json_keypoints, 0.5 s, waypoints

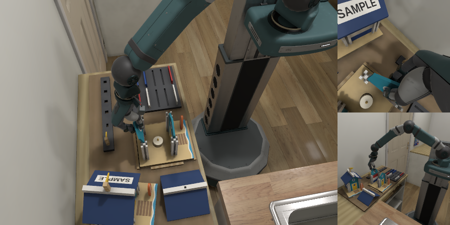R 283 -556 1021, 6 49 -87, 0 -87 -49, 3, tips 15 36 124, 21 54 125, 4 54 125. Base. Camera 716 -542 1741, -54 11 -83, 19 98 1
{"arm": {"points": [276.0, -614.9, 1125.8, 283.0, -546.4, 1026.9, 283.1, -566.3, 1015.7], "thumb": [15.3, 36.2, 123.8], "index": [21.1, 53.8, 125.5], "middle": [4.1, 54.2, 124.7]}, "base": [0.0, 0.0, 0.000]}

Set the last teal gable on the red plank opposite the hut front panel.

{"arm": {"points": [275.3, -612.5, 1125.0, 282.1, -545.0, 1025.5, 282.2, -562.5, 1015.7], "thumb": [16.2, 39.7, 122.8], "index": [20.9, 51.4, 124.7], "middle": [4.1, 52.9, 124.1]}}
